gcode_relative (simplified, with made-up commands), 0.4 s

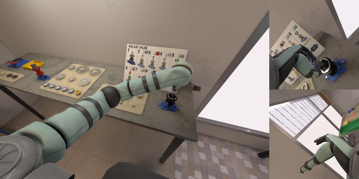R 345 -276 588, 96 27 9, 28 -96 -4, 81, tips 13 -10 103, 18 89 104, 3 90 105. L 542 -51 150, 0 0 -100, -100 4 0, 13, tips 14 -21 90, 14 -57 91, 6 -37 55. Base. Head 18 41. Camera 109 25 548, 67 24 -70, 31 -95 -2

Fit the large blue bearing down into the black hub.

T2 G91 G1 X0.3 Y-0.3 Z3.7 A0.0 B0.0 C0.0 S14.1
T2 M100 (thumb) 0.2 2.2 0.7
T2 M100 (index) 0.0 -5.0 1.1
